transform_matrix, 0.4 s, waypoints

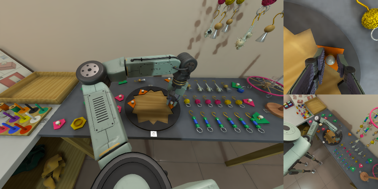R 553 -280 33, 0 0 -100, -76 -66 0, 25. Base. Head -13 45. Camera 235 -19 462, 69 -16 -70, -23 -97 0
matrix: 0.655 -0.755 -0.001 0.553 -0.755 -0.655 -0.001 -0.280 0.000 0.001 -1.000 0.033; gripper: 0.025
base: 0.000 0.000 0.000
head: -0.234 0.780

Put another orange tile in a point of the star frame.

matrix: 0.659 -0.752 0.007 0.560 -0.752 -0.659 -0.008 -0.283 0.010 0.000 -1.000 0.053
